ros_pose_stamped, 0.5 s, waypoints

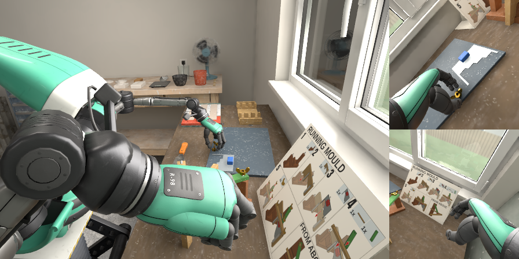R 450 -350 1168, 12 35 -93, 99 0 13, 36, tips 15 21 124, 24 72 125, 6 72 126, -10 41 66, -22 39 60. L 519 402 883, 0 -1 -100, -88 47 0, 28, tips 15 -25 124, 24 -68 125, 6 -68 125, -10 -41 66, -22 -39 60. Base. Camera 437 -600 1413, 0 92 -40, 100 -2 -6
right_pose: {position: {x: 0.4498, y: -0.3499, z: 1.1676}, orientation: {x: -0.685, y: -0.704, z: -0.168, w: 0.080}}
right_gripper: {position: 0.0360}
right_thumb: {thumb_x: 0.0148, thumb_y: 0.0214, thumb_z: 0.1244}
right_index: {index_x: 0.0243, index_y: 0.0725, index_z: 0.1254}
right_middle: {middle_x: 0.0063, middle_y: 0.0722, middle_z: 0.1255}
right_ring: {ring_x: -0.0098, ring_y: 0.0406, ring_z: 0.0660}
right_little: {little_x: -0.0216, little_y: 0.0387, little_z: 0.0599}
left_pose: {position: {x: 0.5193, y: 0.4016, z: 0.8826}, orientation: {x: 0.515, y: -0.857, z: 0.003, w: 0.003}}
left_gripper: {position: 0.0277}
left_thumb: {thumb_x: 0.0150, thumb_y: -0.0252, thumb_z: 0.1243}
left_index: {index_x: 0.0237, index_y: -0.0677, index_z: 0.1255}
left_middle: {middle_x: 0.0064, middle_y: -0.0681, middle_z: 0.1255}
left_ring: {ring_x: -0.0099, ring_y: -0.0405, ring_z: 0.0656}
left_little: {little_x: -0.0216, little_y: -0.0392, little_z: 0.0598}
base: {forward: 0.0000, left: 0.0000, turn_left: 0.000}

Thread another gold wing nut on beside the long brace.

right_pose: {position: {x: 0.4494, y: -0.3497, z: 1.1680}, orientation: {x: -0.687, y: -0.702, z: -0.168, w: 0.082}}
right_thumb: {thumb_x: 0.0147, thumb_y: 0.0209, thumb_z: 0.1244}
right_index: {index_x: 0.0242, index_y: 0.0725, index_z: 0.1254}
right_middle: {middle_x: 0.0069, middle_y: 0.0725, middle_z: 0.1255}
right_ring: {ring_x: -0.0098, ring_y: 0.0406, ring_z: 0.0667}
right_little: {little_x: -0.0214, little_y: 0.0387, little_z: 0.0599}
left_pose: {position: {x: 0.5193, y: 0.4016, z: 0.8766}, orientation: {x: 0.515, y: -0.857, z: 0.004, w: 0.002}}
left_gripper: {position: 0.0194}
left_thumb: {thumb_x: 0.0150, thumb_y: -0.0302, thumb_z: 0.1243}
left_index: {index_x: 0.0237, index_y: -0.0627, index_z: 0.1255}
left_middle: {middle_x: 0.0064, middle_y: -0.0630, middle_z: 0.1253}
left_ring: {ring_x: -0.0099, ring_y: -0.0405, ring_z: 0.0655}
left_little: {little_x: -0.0214, little_y: -0.0392, little_z: 0.0598}
base: {forward: 0.0003, left: 0.0000, turn_left: 0.000}
